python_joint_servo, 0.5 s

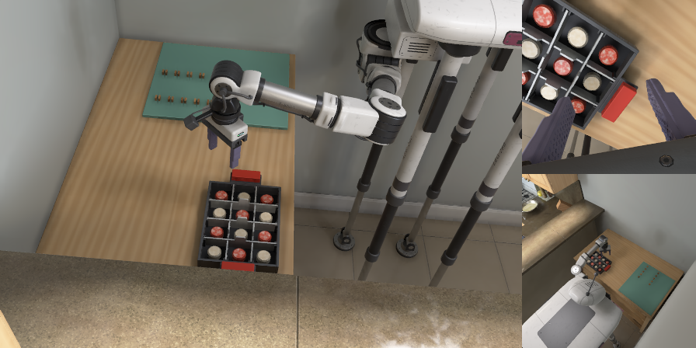R joints -86 104 79 89 76 101 -49, 650 345 179, 0 0 -100, 69 -72 0, 70. Torso joints 597. Base. Camera 602 1287 1140, -4 -68 -74, -100 -3 8
arm.servo_j([-1.507, 1.822, 1.373, 1.551, 1.319, 1.767, -0.862])
arm.gripper.move(0.070)
torso.move(0.597)
base.move(0.000, 0.000, 0.000)

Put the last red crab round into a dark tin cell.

finish()
